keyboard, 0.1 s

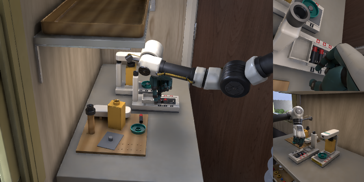R 97 643 1162, 3 96 -27, 39 23 89, 10, tips 16 29 125, 15 64 125, 7 44 74, -10 40 66, -21 39 60. Base. Camera 715, 1 47 88, 100 -2 0

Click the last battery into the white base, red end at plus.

> a4 s5 i1 q6 l1 x1
